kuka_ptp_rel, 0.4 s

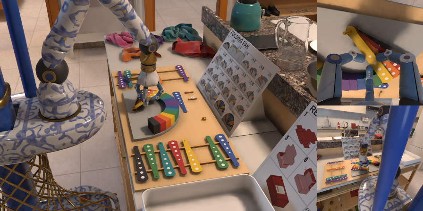R joints 8 22 17 127 -7 35 -55, 405 50 838, -4 4 -100, 38 93 2, 26, tips 0 -21 132, 20 11 132, -17 9 131. Torso joints 482. Base. Camera 216 -1170 1573, 16 84 -52, 98 -20 -2

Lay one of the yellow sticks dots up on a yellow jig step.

PTP_REL {A1 -0.06, A2 0.18, A3 -0.05, A4 0.05, A5 -0.10, A6 -0.21, A7 0.08}
GRIP(38.7)
SET_thumb({thumb_x 0.0, thumb_y -9.3, thumb_z 1.9})
SET_index({index_x 9.6, index_y 6.1, index_z 2.9})
SET_middle({middle_x -11.4, middle_y 5.9, middle_z 2.9})
